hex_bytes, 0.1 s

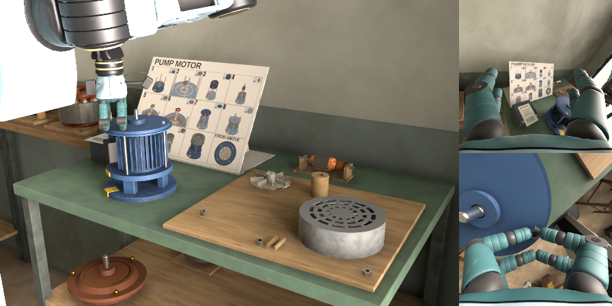R -260 310 1069, 0 100 -1, 17 -1 -99, 9, tips 19 -13 109, 19 12 108, -19 6 108, -19 -6 108. L -516 68 1337, 93 7 35, 36 -32 -88, 112, tips 19 66 131, 19 -66 131, -19 -66 131, -19 66 131. Base. Camera 472, 0 32 95, 100 1 0

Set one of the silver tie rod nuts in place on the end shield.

8008047E1800800800E178007E280280081C80480081D8018007E3801800800800800800800000800800800800800800800800800800800800800800800
